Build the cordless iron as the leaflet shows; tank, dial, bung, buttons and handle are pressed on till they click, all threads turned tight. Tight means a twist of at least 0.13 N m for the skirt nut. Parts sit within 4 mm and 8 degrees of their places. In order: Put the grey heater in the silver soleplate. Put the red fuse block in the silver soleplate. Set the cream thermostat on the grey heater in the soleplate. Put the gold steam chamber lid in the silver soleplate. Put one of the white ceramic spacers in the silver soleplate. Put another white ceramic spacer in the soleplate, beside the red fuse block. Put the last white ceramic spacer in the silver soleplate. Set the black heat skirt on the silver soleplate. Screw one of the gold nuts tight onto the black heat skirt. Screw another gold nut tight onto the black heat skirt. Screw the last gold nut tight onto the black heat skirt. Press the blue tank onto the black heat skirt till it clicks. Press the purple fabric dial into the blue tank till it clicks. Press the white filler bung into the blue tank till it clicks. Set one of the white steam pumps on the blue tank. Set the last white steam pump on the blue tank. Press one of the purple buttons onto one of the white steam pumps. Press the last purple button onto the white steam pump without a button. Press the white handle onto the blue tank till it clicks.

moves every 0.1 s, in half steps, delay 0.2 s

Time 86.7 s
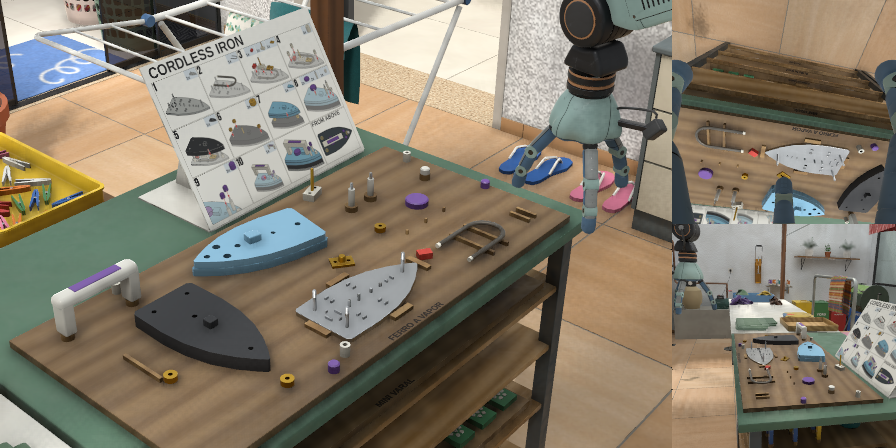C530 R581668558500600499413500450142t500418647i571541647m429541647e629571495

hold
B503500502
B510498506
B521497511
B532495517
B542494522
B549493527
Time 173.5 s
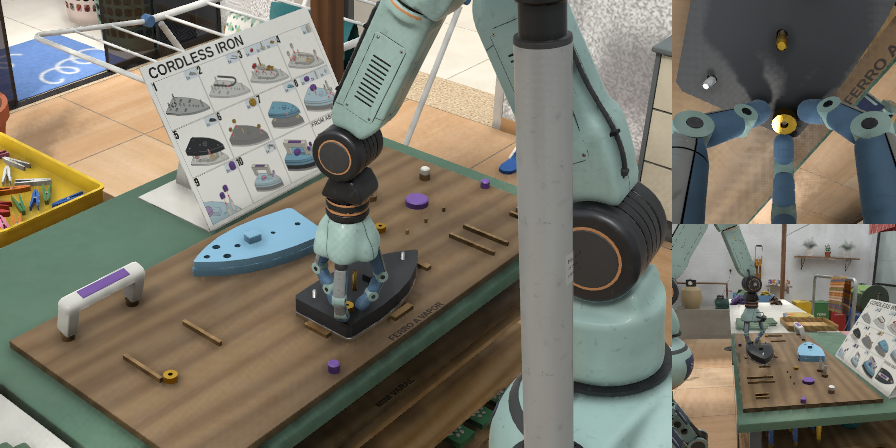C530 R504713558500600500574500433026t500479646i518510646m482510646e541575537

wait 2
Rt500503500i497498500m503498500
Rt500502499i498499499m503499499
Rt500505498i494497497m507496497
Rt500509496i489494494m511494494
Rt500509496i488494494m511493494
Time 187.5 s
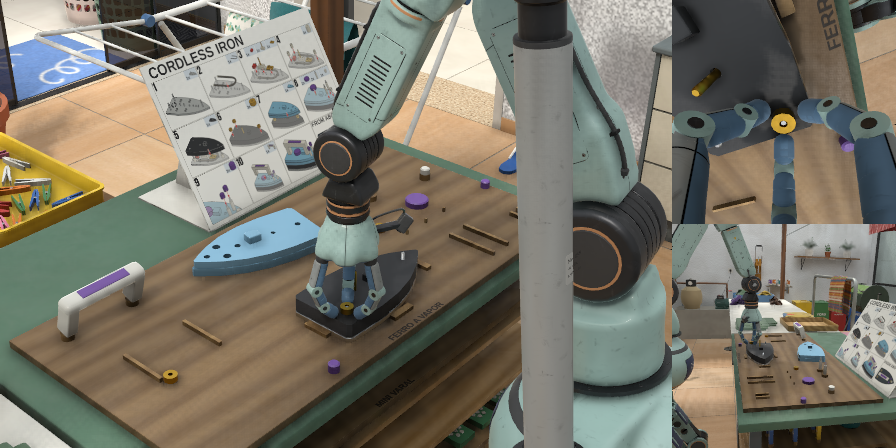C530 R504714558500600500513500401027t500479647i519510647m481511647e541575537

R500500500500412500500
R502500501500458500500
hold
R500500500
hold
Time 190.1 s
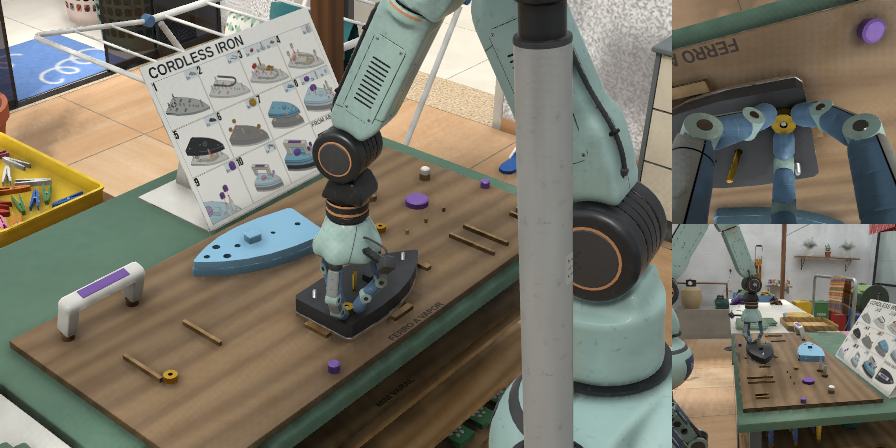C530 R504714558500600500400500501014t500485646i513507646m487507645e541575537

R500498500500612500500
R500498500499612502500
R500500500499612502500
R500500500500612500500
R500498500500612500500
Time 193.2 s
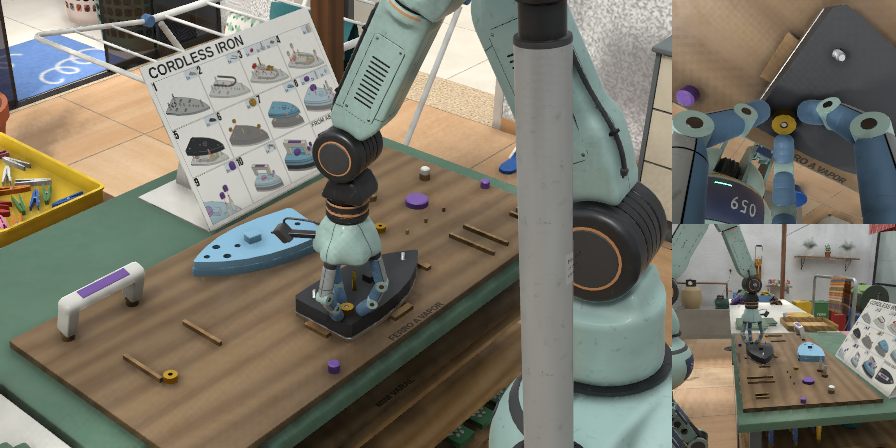C530 R504714558500600500552500586026t500479646i518511646m482510647e541575537

R500500500500394500500
R500500500500394500500
R500500500500394500500
R500500500500394500500
R500500500501392498500
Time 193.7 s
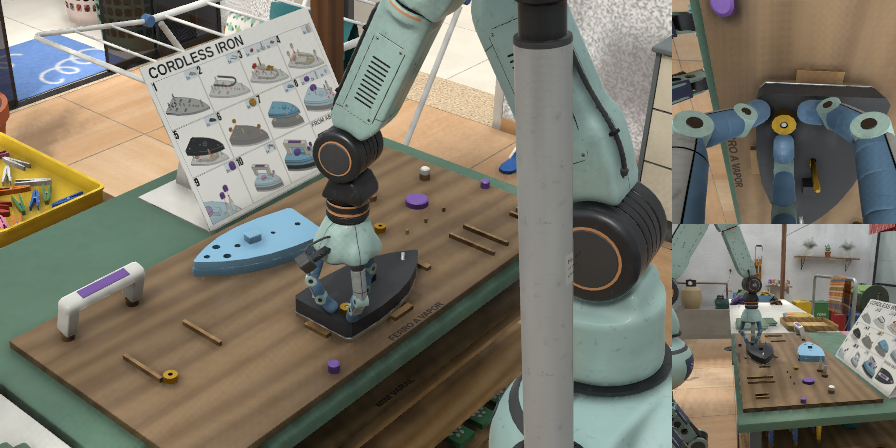C530 R504714558500600500455500590026t500479646i518511646m482510647e541575537

R500500500501394498500
R500500500500394500500
R500500500500394500500
R500500500500392500500
R500500500500392500500
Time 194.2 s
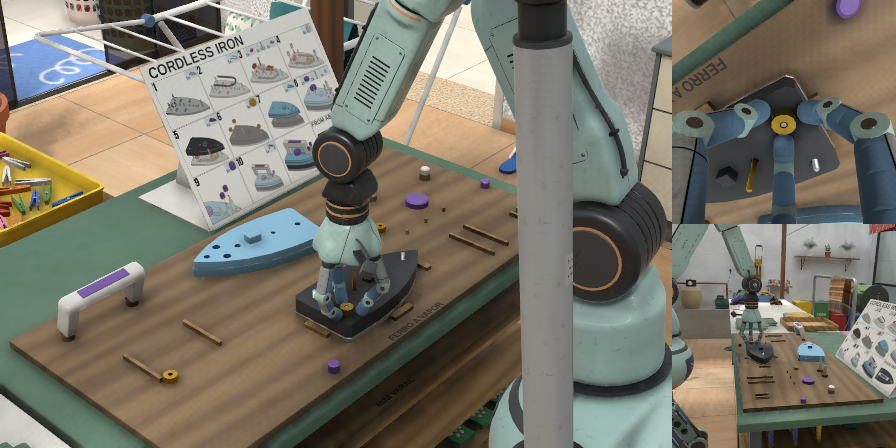C530 R504714558500600500401500511026t500479646i518511646m482510647e541575537

R500500500500392500500
R500500500500392500500
R500500500502392501500
R500500500503394499500
R500500500501394498500
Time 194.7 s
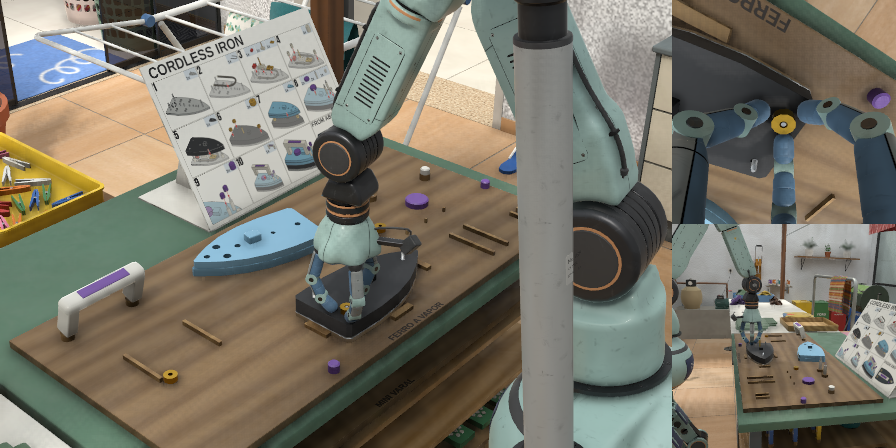C530 R504714558500600500446500416026t500479646i518511646m482510647e541575537

R500500500500394500500
R500500500500418500500
R500500500500458500500
hold
hold
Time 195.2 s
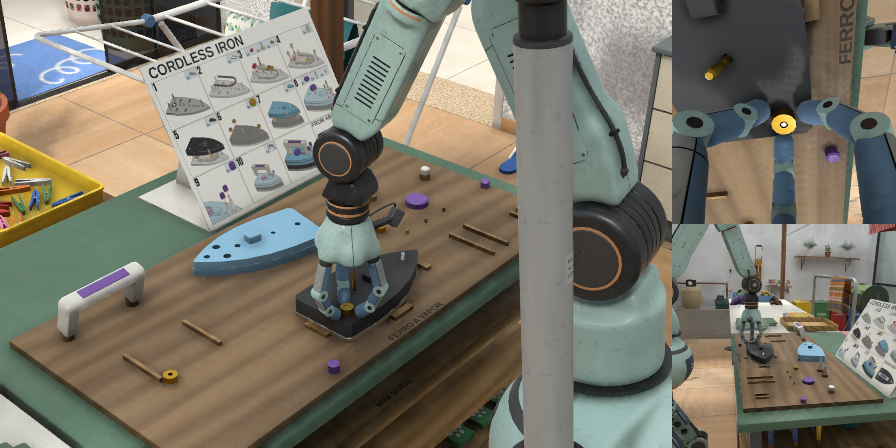C530 R504714558500600500520500402026t500479646i518511646m482510647e541575537

hold
Rt500504501i497498501m505497500
hold
Rt500505500i496498500m505497500
Rt500506500i495497500m505497500
Rt500506500i495497500m501500500
Rt500502499i499499499m502499499
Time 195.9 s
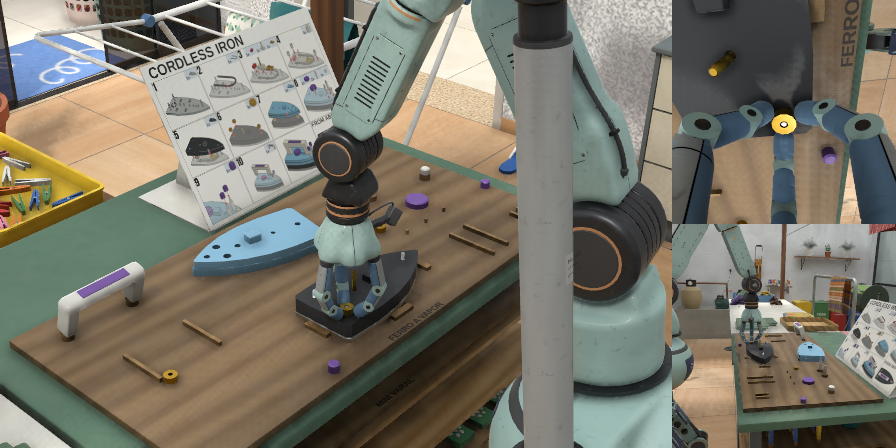C530 R504714558500600500521500402018t500483647i515509647m486508647e541575537

Rt500506496i493496495m509495495
Rt500510494i487492492m515491491
R500500500500524500500i488493493m514492492
R500498500500564500500m513493493
R502498501500592500500
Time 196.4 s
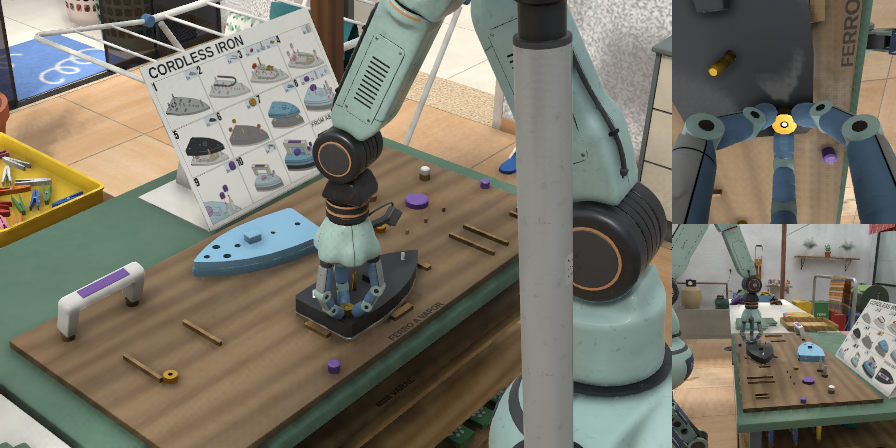C530 R504714558500600500514500401014t500485646i513508646m487507646e541575537

R502498501500604500500t500510495i487493493m513493493
R501498498500604500500t500511495i485492492m515491492
R500498500500604500500t500513493i484491490m516490490
R500498500500604500500
R500500500499604502500
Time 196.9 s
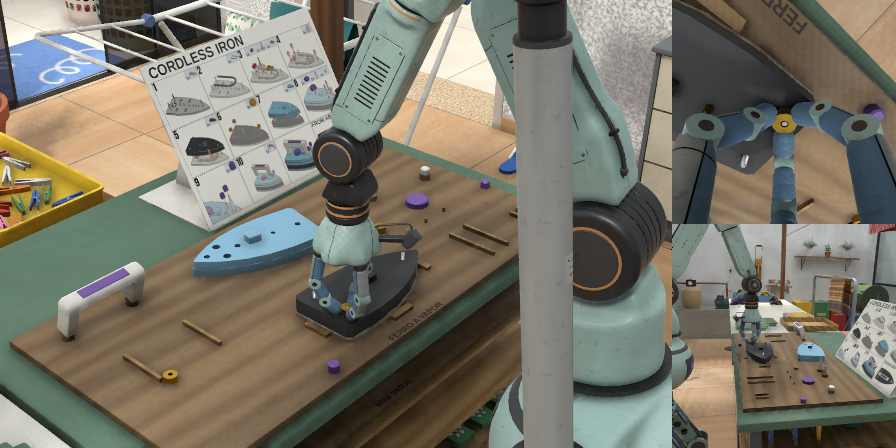C530 R504714558500600500437500422014t500485646i513507646m488507646e541575537

R500498500499602502500m516491491
R498498499500602500500
R498498499500604500500
R498498499499604502500
R498498499499604502500
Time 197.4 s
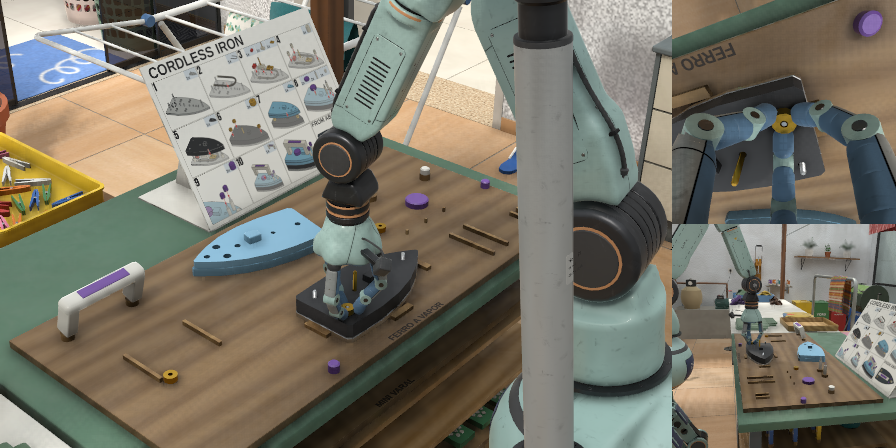C530 R504714558500600500400500508013t500485646i513507646m488506646e541575537

R498498499500604500500
R498498499500596500500
R498498499499586502500
R498498499499578502500
R498498499500576500500
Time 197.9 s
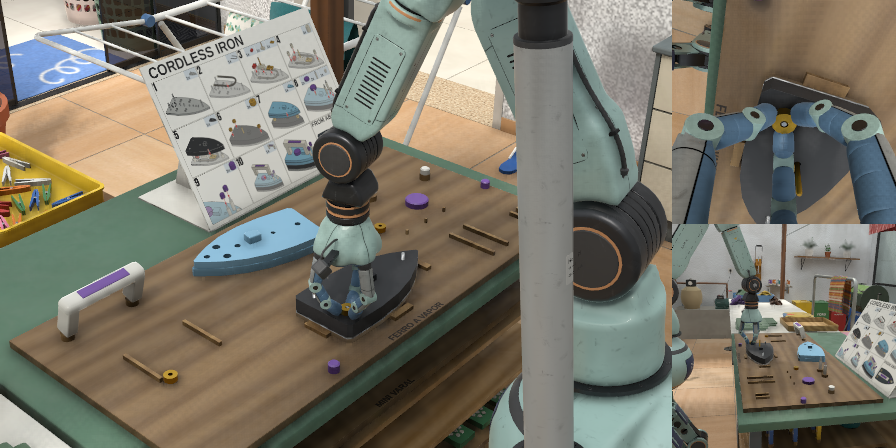C530 R504714558500600500447500585013t500485646i513507646m488507647e541575537

R498498499500574500500t500513494i483493491
R497498501499574502500
R497498501499576502500
R498498499500574500500
R498498499500574500500t500508496i486497494m509491494
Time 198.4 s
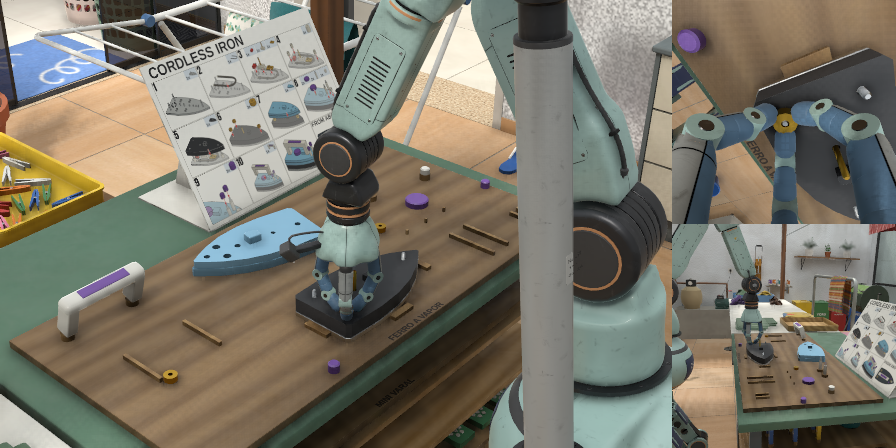C530 R504714558500600500515500599013t500485646i514507646m489508646e541575537

R500498500500574500500
R500498500500574500500i485497493
R501500498500576500500i485499493m508488493
R503500499500560500500
R503498499500528500500t500508496i483502493m508485493
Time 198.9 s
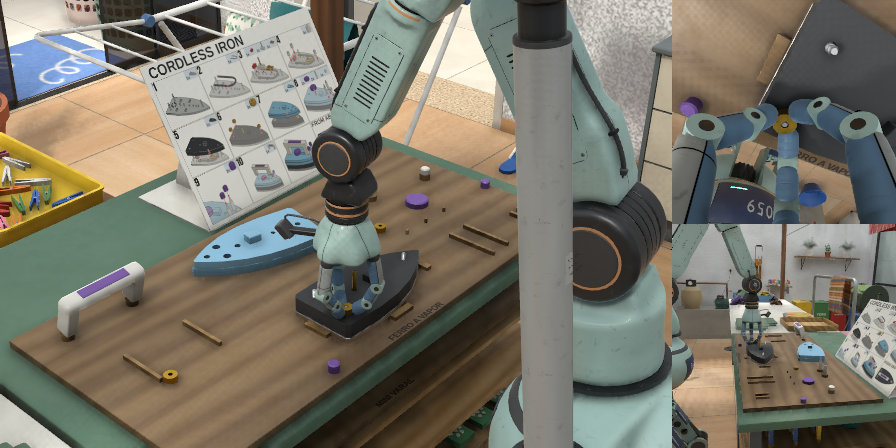C530 R504714558500600500575500567014t500486646i515504646m490511647e541575537

Rt501510495i481502492m509483492
Rt501512494i480501491m510482490
Rt501513494i482496491m511482490
R498500499500514500500t501513494i486492492
R498500499500540500500i487491492m510482490
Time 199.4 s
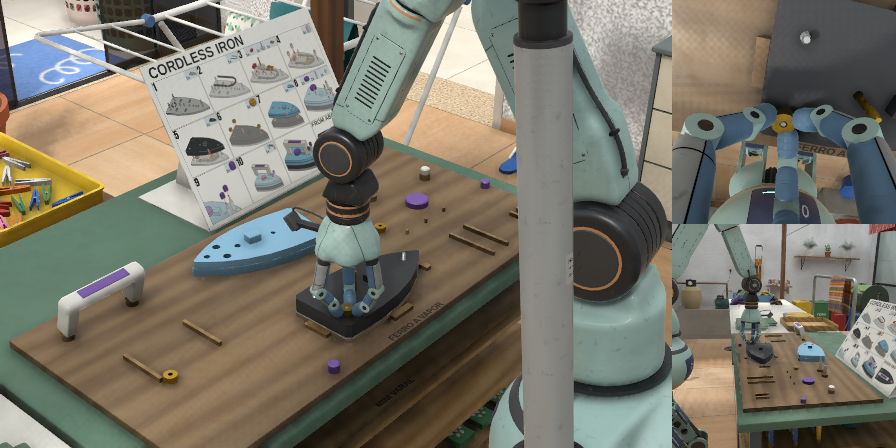C530 R504714558500600500586500551013t500485646i510511645m490510646e541575537

R498498499500546500500
R498500499500526500500
hold
Rt501513493i487491492m509481491
hold
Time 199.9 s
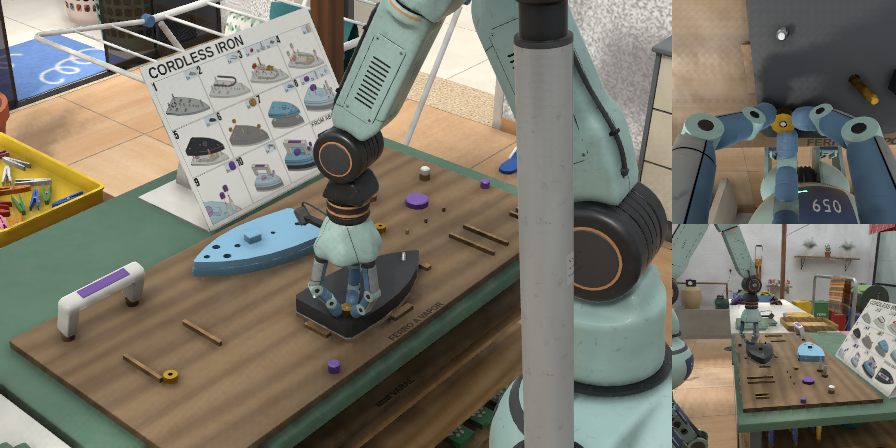C530 R504714558500600500596500529013t500485647i511510645m490509646e541575537

R497500501500508500500
R497500501500522500500
R496500500500524500500
hold
hold
Rt501514493i488492493m508481491
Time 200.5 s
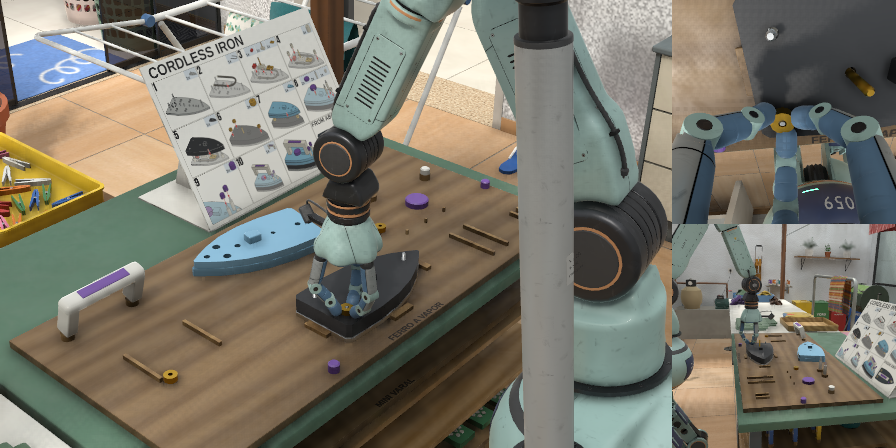C530 R504714558500600500598500518013t500484646i511509646m490509646e541575537

hold
Rt500507497i494496497m506493496
Rt500500499i499500500m501500500
Rt500498500i502501500m498501500
Rt500496500i503502500m496501500
R500500500t500492500i507503499m490502499
Rt500494500i508503500m489502500
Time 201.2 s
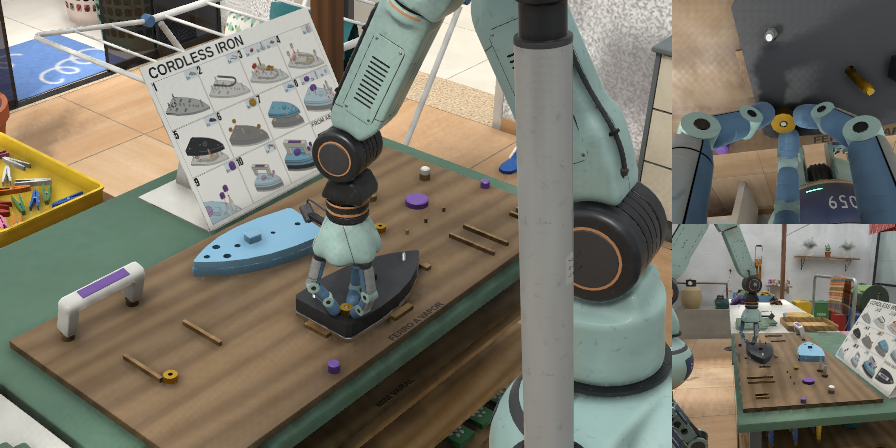C530 R504714558500600500599500517017t500482646i513510646m489511647e541575537

Ri506501500m492501500
Ri503500501m497500500
Rm500499500
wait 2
R498486499500480500500t500501500i498499500m501499500
R495474498500456500500t500506498i493496497m507496497
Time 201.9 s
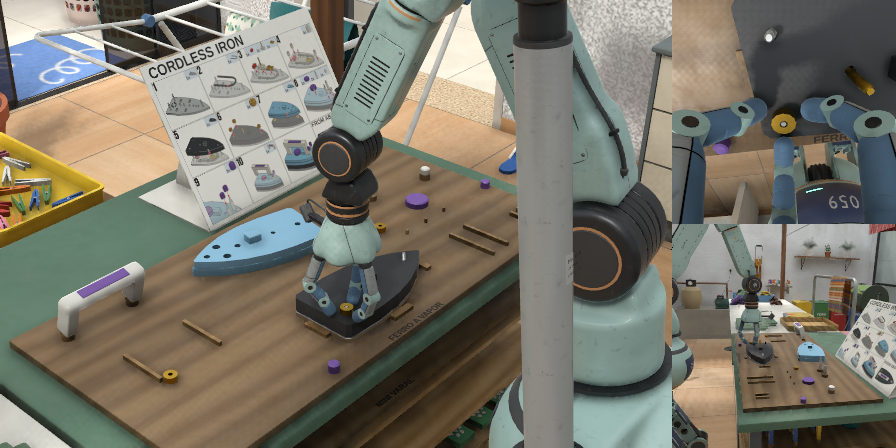C530 R504714558500600500599500517032t500476646i521512646m479512646e541575537

R474472489500436500500t500502499i497498499m502499499
R453478477500422500500t500506498i492495497m508496497
R439488470500416500500t500500501i499500500m500500501
R432494470500414500500t500505499i494497498m506497498
R431496469500414500500t500497502i505503503m496502503
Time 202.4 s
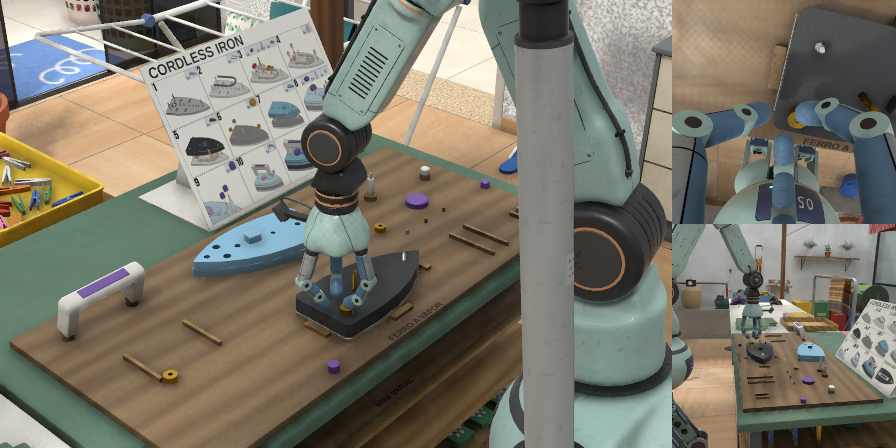C530 R499709555500600500582500558023t500480645i516509645m483510645e542574534

R430498466500416500500i505503502m496502502
R430500466499416502500
R430502466497414501500
R431502469498416499500
R431504469500416500500
